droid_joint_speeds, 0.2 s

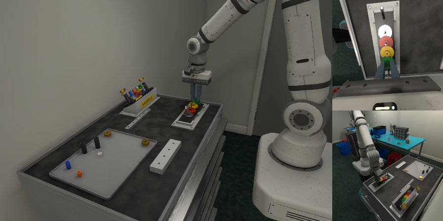R joints 19 11 122 0 46 -108, 448 -132 61, 0 0 -100, 100 -2 0, 14. Torso joints 517. Base. Camera 207 726 457, 36 -81 -46, -92 -40 -2

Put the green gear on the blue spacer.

[-0.02, 0.00, 0.00, 0.00, 0.00, 0.02, 0.77, 0.000, 0.000, 0.000, 0.00]
